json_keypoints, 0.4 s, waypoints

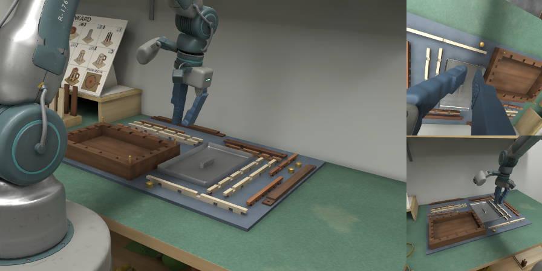R 512 26 182, 0 15 -99, 0 99 15, 16. Base. Camera -363 -600 506, 80 51 -32, 55 -83 6
{"arm": {"points": [512.3, 8.1, 300.4, 511.9, 7.9, 179.1, 511.8, 43.8, 184.4]}, "base": [0.0, 0.0, 0.000]}

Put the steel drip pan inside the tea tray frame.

{"arm": {"points": [511.9, 8.3, 209.7, 511.5, 8.0, 88.4, 511.4, 43.9, 93.7]}, "base": [0.1, 0.0, 0.000]}
